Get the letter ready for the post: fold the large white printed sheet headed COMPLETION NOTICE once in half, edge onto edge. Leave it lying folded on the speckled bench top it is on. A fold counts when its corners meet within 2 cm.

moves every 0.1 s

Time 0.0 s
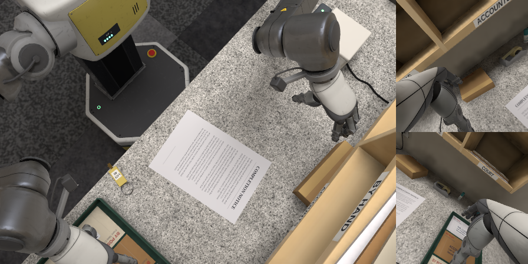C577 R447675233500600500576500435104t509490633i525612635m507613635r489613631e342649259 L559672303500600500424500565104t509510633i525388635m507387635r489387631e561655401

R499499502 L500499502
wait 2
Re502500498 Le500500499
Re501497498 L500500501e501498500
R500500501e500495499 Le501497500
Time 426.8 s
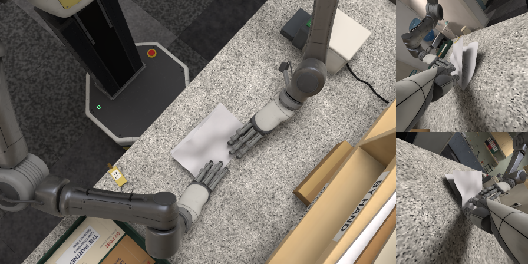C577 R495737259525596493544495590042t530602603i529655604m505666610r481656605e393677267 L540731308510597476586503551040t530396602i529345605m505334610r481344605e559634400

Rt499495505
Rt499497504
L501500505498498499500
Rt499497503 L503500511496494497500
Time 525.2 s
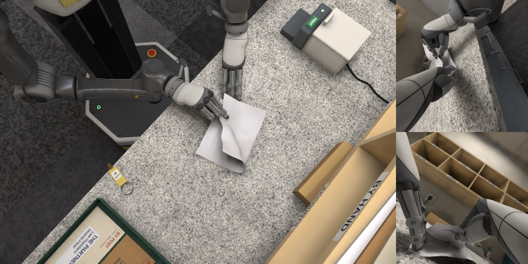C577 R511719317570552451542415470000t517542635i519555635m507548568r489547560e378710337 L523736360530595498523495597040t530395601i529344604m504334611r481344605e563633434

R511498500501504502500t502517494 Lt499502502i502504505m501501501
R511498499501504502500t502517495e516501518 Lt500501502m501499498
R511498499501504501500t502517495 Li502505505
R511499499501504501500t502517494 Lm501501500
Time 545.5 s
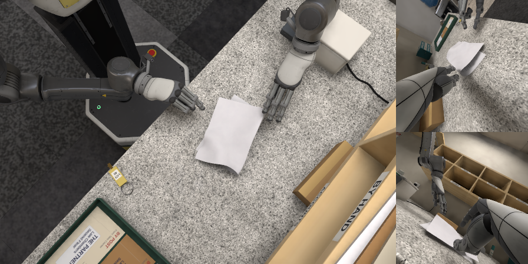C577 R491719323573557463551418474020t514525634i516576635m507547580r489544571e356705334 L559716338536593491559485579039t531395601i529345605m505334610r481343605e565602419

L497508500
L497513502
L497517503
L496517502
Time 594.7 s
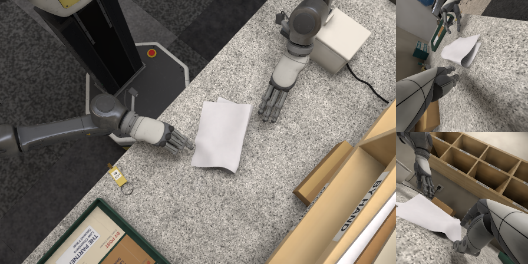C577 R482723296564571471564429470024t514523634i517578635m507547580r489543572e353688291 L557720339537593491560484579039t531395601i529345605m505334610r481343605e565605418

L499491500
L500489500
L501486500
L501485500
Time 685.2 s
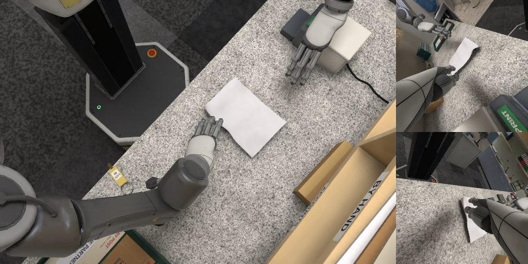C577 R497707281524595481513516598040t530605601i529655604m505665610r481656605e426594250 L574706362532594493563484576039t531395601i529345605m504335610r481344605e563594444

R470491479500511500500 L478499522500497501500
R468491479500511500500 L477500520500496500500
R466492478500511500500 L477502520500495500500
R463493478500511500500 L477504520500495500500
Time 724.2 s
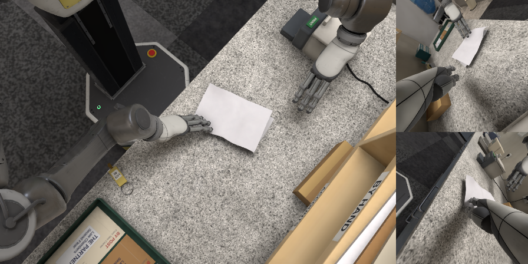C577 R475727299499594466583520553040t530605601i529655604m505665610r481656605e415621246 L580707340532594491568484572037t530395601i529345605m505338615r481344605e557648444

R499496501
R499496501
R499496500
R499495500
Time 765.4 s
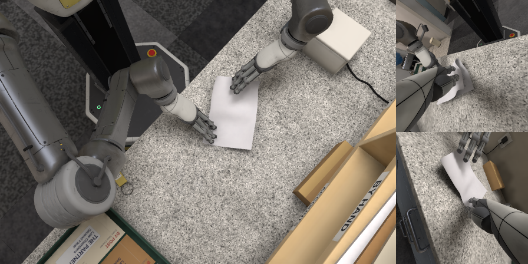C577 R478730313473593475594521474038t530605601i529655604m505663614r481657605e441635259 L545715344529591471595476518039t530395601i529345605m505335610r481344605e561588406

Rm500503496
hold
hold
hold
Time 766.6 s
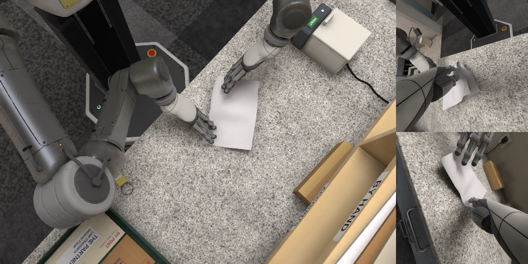C577 R478730313473593475594521474038t530605601i529655604m505663614r481657605e441634259 L538711342539585465592463512039t530395601i529345605m505335611r481344605e560586407

Rm500503496 L494507501
L496508501
L498510501
L499511500
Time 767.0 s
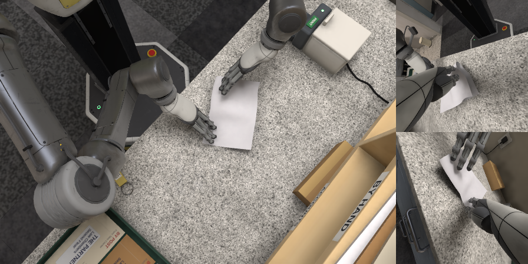C577 R478730313473593475594521474038t530605601i529655604m505663614r481657605e441634259 L537714342538585465592463512039t530395601i529345605m505335611r481344605e561590407

L499511500
L499510500
L498509501
L498509501
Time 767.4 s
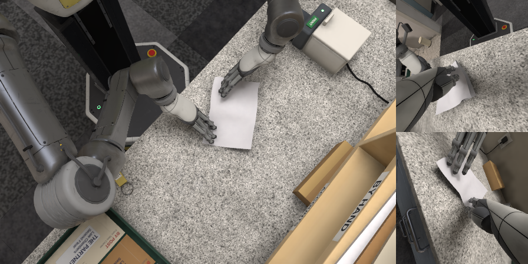C577 R478730313473593475594521474038t530605601i529655604m505663614r481657605e441634259 L537719342538585465592463512039t530395601i529345605m505335611r481344605e562595407

L498509501
L498508501
L497507501
L497507501
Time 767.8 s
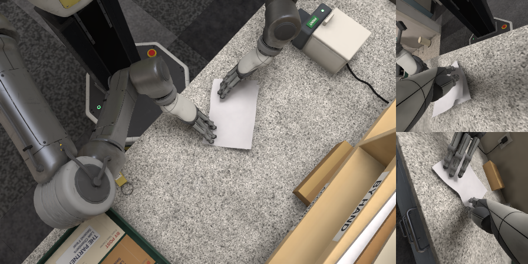C577 R478730313473593475594521474038t530605601i529655604m505663614r481657605e441634259 L537723342538585465592464512039t530395601i529345605m505335611r481344605e563599407

L498505500
L499504500
L499503500
L499502501
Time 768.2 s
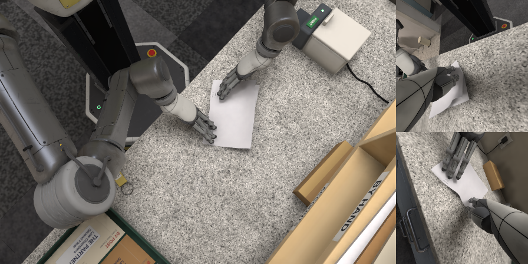C577 R478730313473593475594521474038t530605601i529655604m505663614r481657605e441634259 L537725342538585465592464512039t530395601i529345605m505335611r481344605e563602406

L499501501
hold
L499500500
Lm500500499
hold
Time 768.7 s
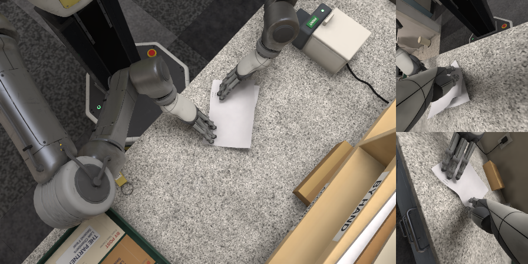C577 R478730313473593475594521474038t530605601i529655604m505663614r481657605e441634259 L537725342538585465592464512039t530395601i529345605m505335610r481344605e563602407

hold
hold
hold
Lm500500501
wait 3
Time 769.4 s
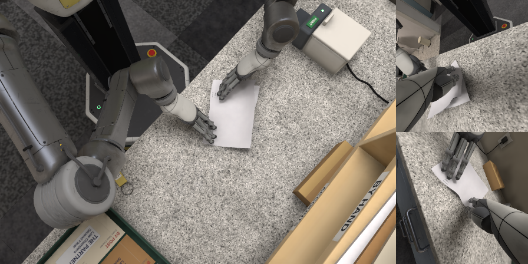C577 R478730313473593475594521474038t530605601i529655604m505663614r481657605e441634259 L537725342538585465592464512039t530395601i529345605m504334610r481344605e563602406

hold
L499498500
R499498500 L499497500
hold
R499497500 L499498501
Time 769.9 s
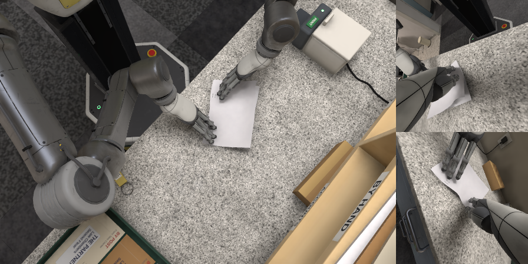C577 R478730313473593475594521474038t530605601i529655604m505663614r481657605e441634259 L537725342538585465592464512039t530395601i529345605m504335610r481344605e563602406

R499497501 L499497501
R499497501 L499497500
L499497500
R499497500 L499497500
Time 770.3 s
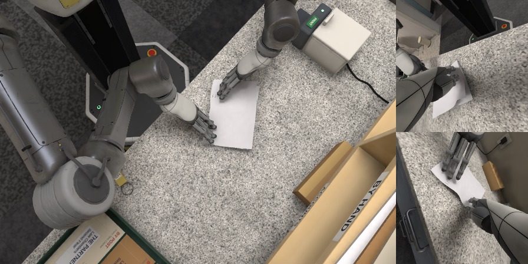C577 R478729313473593475594521474038t530605601i529655604m505663614r481657605e441634259 L537724342538585465592463512039t530395601i529345605m504335610r481344605e563601406

R499497500 L499497501
R499497500 L499497501
R499497501 L499496500
R499497501 L499496500
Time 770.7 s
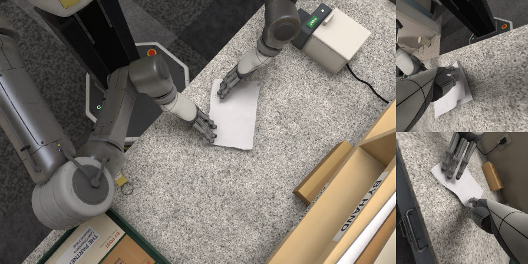C577 R478728313473593475594520474038t530605601i529655604m505663614r481657605e441633259 L537723342538585465592463512039t530395601i529345605m504335610r481344605e563600407

R499497500 L499497500
R499497500 L499497500
R499496501 L499496500
R498496501 L499496501
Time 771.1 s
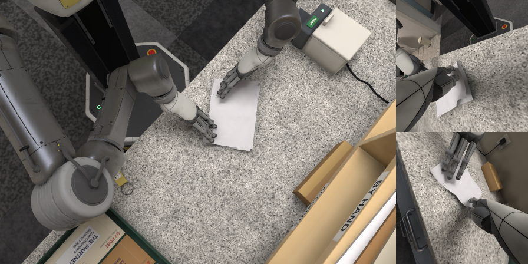C577 R478727313473593475594521474038t530605601i529655604m505663614r481657605e441632258 L537722342538585465592463512039t530395601i529345605m504335610r481344605e563599406

R498496500 L499496501
R499496500 L498496501
R500496500 L499496500
R499496500 L499495500
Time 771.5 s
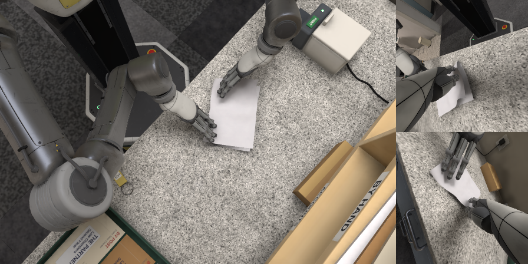C577 R478725313473593475594521474038t530605601i529655604m505663614r481657605e441631258 L537720342538585465592463512039t530395601i529345605m504335610r481344605e562597407

R499495500e501494499 L499495500
R499495501e503493500 L499495501
R499495501 L499495501
R499494501 L499494501
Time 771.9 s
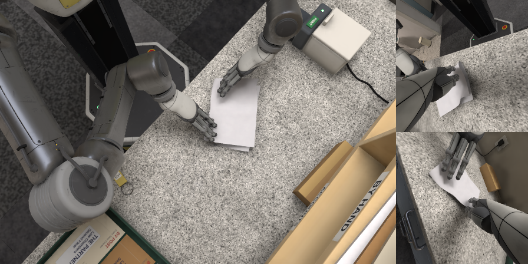C577 R478723313473593475594521474038t530605601i529655604m505663614r481657605e442629258 L537718342538585465592463512039t530395601i529345605m504335610r481344605e562595407

R499493500 L499493500
R499493500 L499492500
R499492500 L499491500
R499490500 L499490501
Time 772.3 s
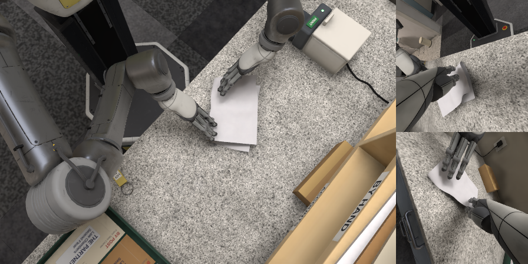C577 R477720313473593476594521474038t530605601i529655604m505663614r481657605e441627257 L537715342538585465592463512039t530395601i529345605m504335610r481344605e562592407

R499489501 L499489501
R499489501 L499488500
R499489501 L499488500
R499489500 L499489501
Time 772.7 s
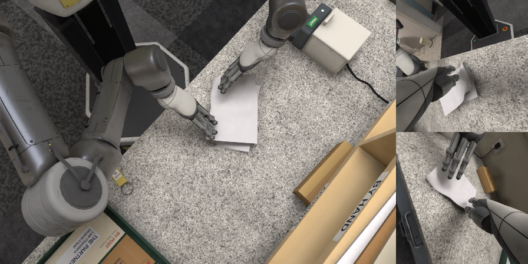C577 R477716313473593475594521474038t530605601i529655604m505663614r481657605e441625257 L537711342538585465592464512039t530395601i529345605m504335610r481344605e561588407

R499492500 L499493500
L499497500
hold
hold
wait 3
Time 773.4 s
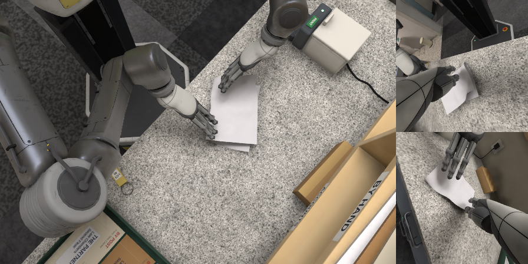C577 R478715313473593475594521474038t530605601i529655604m505663614r481657605e441623256 L537710342538585465592463512039t530395601i529345605m504335610r481344605e560586407

L507503501
L514507501
L514509501
L509509501
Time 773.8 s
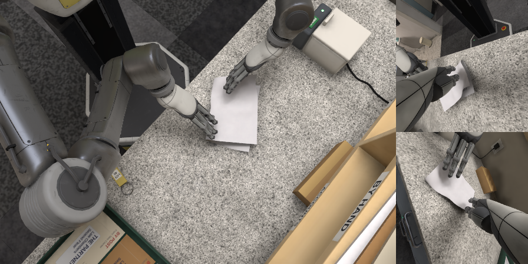C577 R478715313473593475594521474038t530605601i529655604m505663614r481657605e441623256 L541712342538585465592463512039t530395601i529345605m504335610r481344605e561587407

L504510501
L501510500
L499510500
L500509500
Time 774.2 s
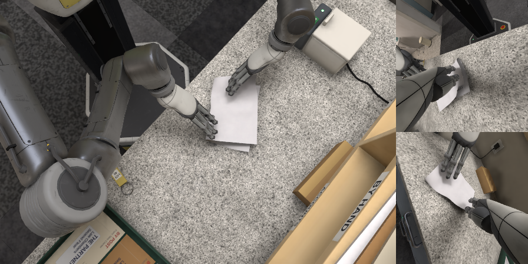C577 R478715313473593475594521474038t530605601i529655604m505663614r481657605e441623256 L543717342538585465592464512039t530395601i529345605m504335610r481344605e562592407

L501508500500501499500
L500506500
L500503499499502500500
L501502499
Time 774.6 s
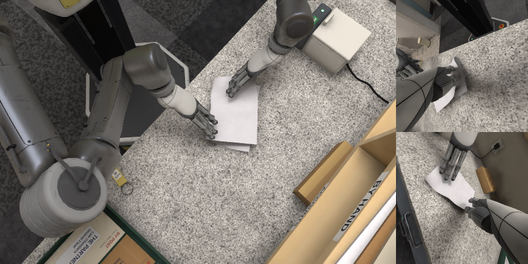C577 R478715313473593475594521474038t530605601i529655604m505663614r481657605e441623256 L543720342538585464592463510039t530395601i529345605m504335610r481344605e562595407

L502502498500502500500
L501502497500502500500
L501502497500503500500
L502502497
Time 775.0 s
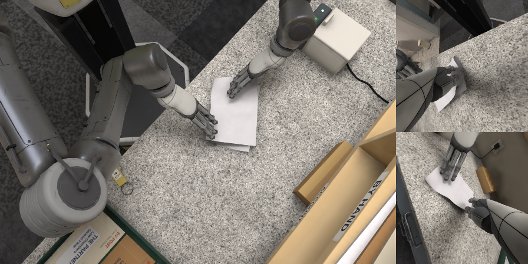C577 R478715313473593475594521474038t530605601i529655604m505663614r481657605e441623256 L544721341537585463593463508039t530395601i529345605m504335610r481344605e562595405

L502501496500502500500
L501500496500502500500
L502500496500503499500
L502501496
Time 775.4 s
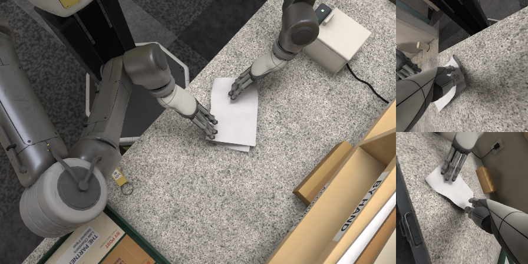C577 R478715313473593475594521474038t530605601i529655604m505663614r481657605e441623256 L546722339536585461593463504039t530395601i529345605m504335610r481344605e561595403

L502501496500502500500
L502500496500502500500
L502500497500502500500
L501500497500502500500
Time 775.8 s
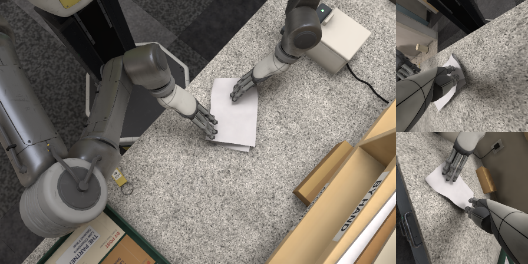C577 R478715313473593475594521474038t530605601i529655604m505663614r481657605e441623256 L547722337534585460593463502039t530395601i529345605m504335610r481344605e561596401

L502500497500503500500
L502500497
L501501497500502500500
L502501497500502500500
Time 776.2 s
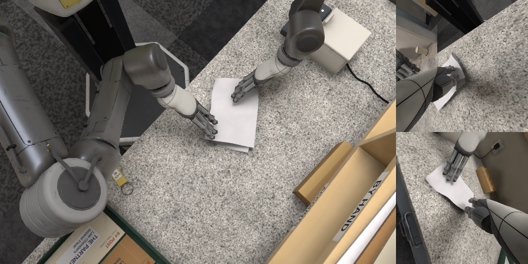C577 R478715313473593475594521474038t530605601i529655604m505663614r481657605e441623256 L548723336533585459593463499039t530395601i529345605m504335610r481344605e560596399

L502500497500503500500
L502499496
L501500496500502499500
L501500497500502499500
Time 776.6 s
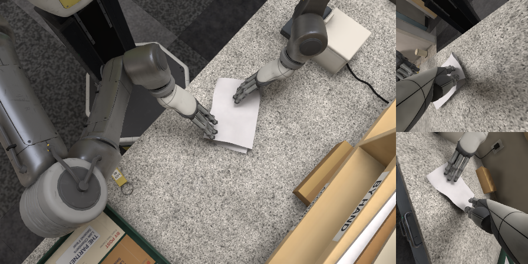C577 R478715313473593475594521474038t530605601i529655604m505663614r481657605e441623256 L549723334532585458593463495039t530395601i529345605m504335610r481344605e559596396

L501500497500503500500
L502499498
L501499499500501500500
hold
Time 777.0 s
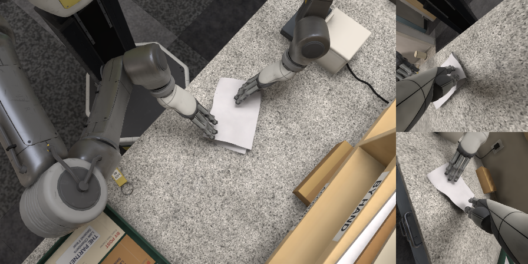C577 R478715313473593475594521474038t530605601i529655604m505663614r481657605e441623256 L550723332530585457593463493039t530395601i529345605m504335610r481344605e559596395

hold
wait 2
R497492498500497500500e497489497
R496484495500495500500e492481493 L499498500
R494483493500494500500e488480491 L499497500
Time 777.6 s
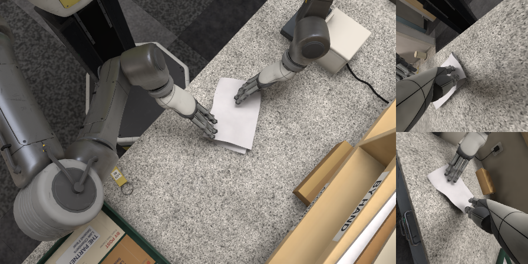C577 R477712312474593475595521477038t530605601i529655604m505663614r481657605e440619255 L550723332530585457593463492039t530395601i529345605m504335610r481344605e559596395

R493486491500493500500e486481491 L499496501
R493491491500490500500 L499495501
R493495490500488500500 L499494500
R492498489500487500500 L499493500
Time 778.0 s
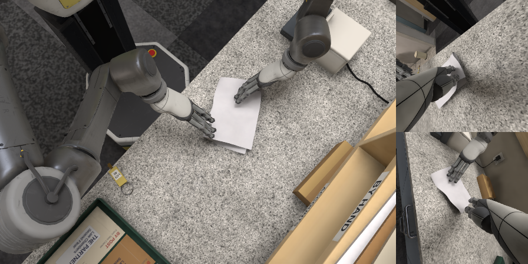C577 R475708308478593471597520491038t530605601i529655604m505663614r481657605e433613251 L550722332530585457593463492039t530395601i529345605m504335610r481344605e559594395

R491498488501487500500 L499492501
R491499487501486500500 L499492501
R490499487500486500500 L499492501
R490499486500486500500e475485493 L499492500
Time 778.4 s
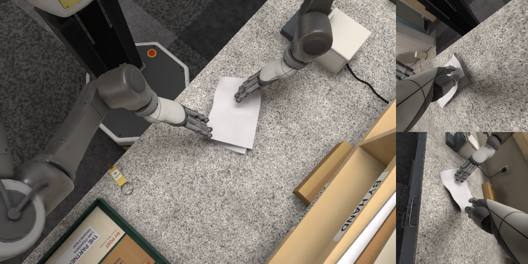C577 R472707302484593468597521511038t530605601i529655604m505663614r481657605e422609247 L550719332530585457593463492039t530395601i529345605m504335610r481344605e558592395

R490498485501487500500 L499491500
R490498483501487500500 L500490501500498500500
R489499483501486500500 L500489502500497500500e501496505
R488499482500486500500 L499488503500497500500
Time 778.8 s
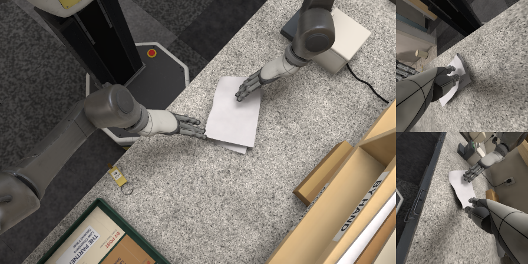C577 R468707295491594466593520531038t530605601i529655604m505663614r481657605e410603244 L550715333531585458593463495039t530395601i529345605m504335610r481344605e558589397

R488499481500486500500 L499487504500497500500
R488499480501486500500e466492499 L500485504500496500500
R487499479501487500500e467491499 L501484504500496500500e500491508
R486499478500487500500e472488501 L500483505500497500500e501491510
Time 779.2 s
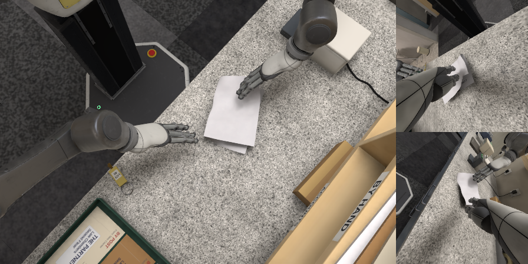C577 R463707286498594466585520550038t530605601i529655604m505663614r481657605e395598243 L550709334533585460593463499039t530395601i529345605m504335610r481344605e558584400

R488499479500487500500e477488502 L501483505500497500500e500491509
R492499487500492501500e486493502 L500489504e500494505
Re497498501 L500496502e500499500
R500499501500500500500 Le500501498
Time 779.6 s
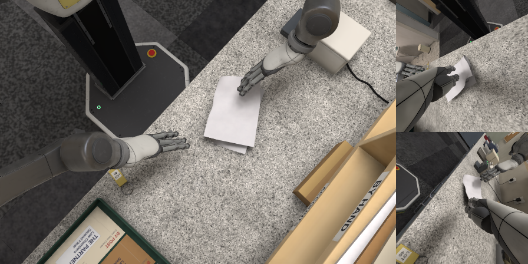C577 R460707280502594466578520560038t530605601i529655604m505662614r481657605e388595244 L550704335535585461593463502039t530395601i529345605m504335610r481344605e558581403

hold
hold
hold
hold
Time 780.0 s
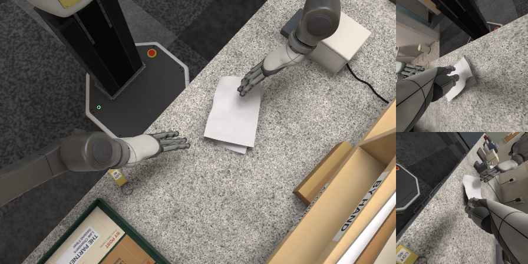C577 R460707280502594466578520560038t530605601i529655604m505662614r481657605e388595244 L550705335534585461593463502039t530395601i529345605m504335610r481344605e558581403

hold
hold
R500500502 L500499502
L500499502
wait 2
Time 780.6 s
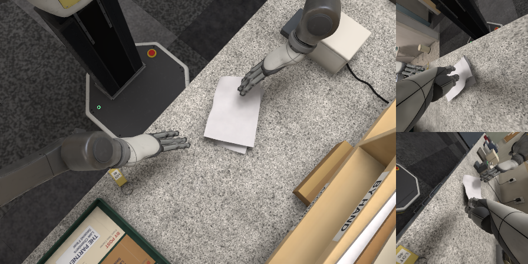C577 R460707281502594466578520560038t530605601i529655604m505662614r481657605e388596244 L550704335534585461593463502039t530395601i529345605m504335610r481344605e558581403

L494500497499492501500
L489500494499485502500
L487501493500482502500
L488502493499482502500
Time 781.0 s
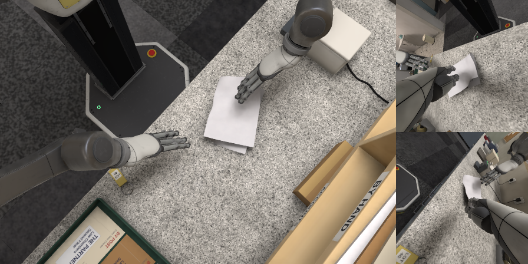C577 R460707281502594466578520560038t530605601i529655604m505662614r481657605e388596244 L547705333539586467592465518039t530395601i529345605m504335610r481344605e558582403

L489504494499481503500
R500499501 L490504495499481503500
L491504495499482502500
L492505495499483502500
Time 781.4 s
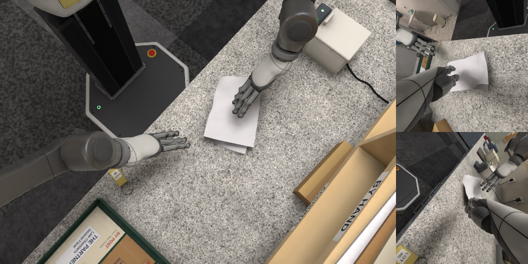C577 R460707281502594466578520560038t530605601i529655604m505662614r481657605e388595244 L543707330544587478585468543039t530395601i529345605m504335610r481344605e559587403

L494506495499483502500
L494507496499485502500
L495509497499490501500
L496512498
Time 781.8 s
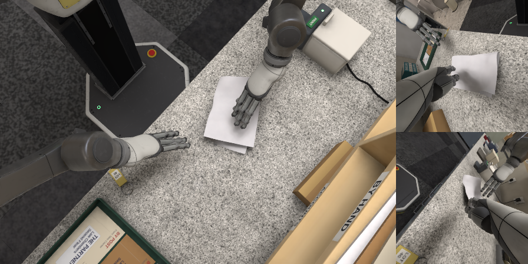C577 R460707281502594466578520560038t530605601i529655604m505662614r481657605e388595244 L541710328545588487574471560039t530395601i529345605m504335610r481344605e561593402

L497515499
L498517499
L497517499
L498515499
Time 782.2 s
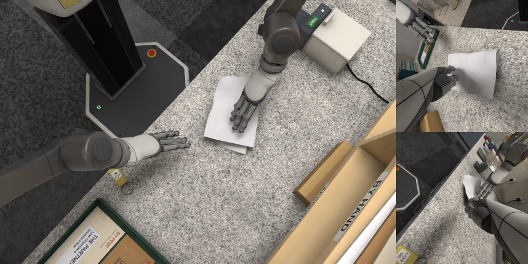C577 R460707281502594466578520560038t530605601i529655604m505662614r481657605e388595244 L540718327545588487574471560039t530395601i529345605m504335610r481344605e561601401

L497512500
L496510500
L496507500
L496506501
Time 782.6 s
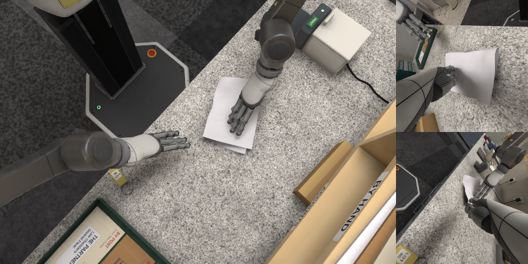C577 R460707281502594466578520560038t530605601i529655604m505662614r481657605e388595244 L539722327545588487574471560039t530395601i529345605m504335610r481344605e562606400

L496505502
L495505501
L495505501
L495505501
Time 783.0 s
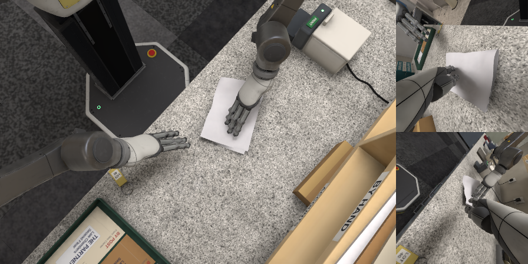C577 R460707281502594466578520560038t530605601i529655604m505662614r481657605e388595244 L537725327545588487574471560039t530395601i529345605m504335610r481344605e561609400

L496504501
L496504501
L497503501
L498503501
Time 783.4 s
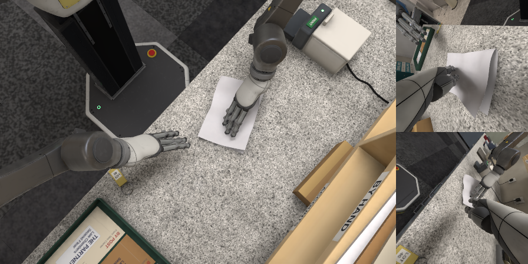C577 R460707281502594466578520560038t530605601i529655604m505662614r481657605e388595244 L536727327545588487574471560039t530395601i529345605m504335610r481344605e561611400

L499503501
hold
hold
L499499502500501500500
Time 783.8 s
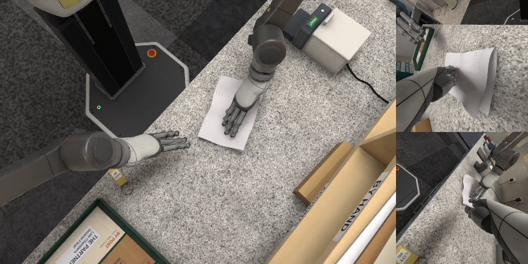C577 R460707281502594466578520560038t530605601i529655604m505662614r481657605e388595244 L536728327545588487574471560039t530395601i529345605m504335610r481344605e561612400

L499499506500502500500
L499500511500504500500
L499500513500505500500
L499499513500505500500
